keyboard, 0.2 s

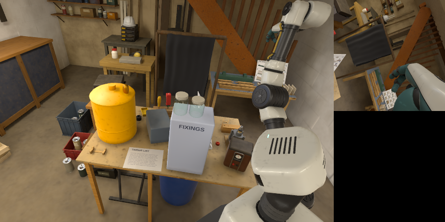R 519 212 872, 35 85 40, -41 -25 88, 70, tips 16 0 124, 20 100 125, 5 69 119, -10 40 66, -21 39 60. Base. Camera 1038, 3 57 82, 100 -5 0

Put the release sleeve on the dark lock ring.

> z26 thumb 1 -1 0 index 2 -1 1 middle 0 7 0
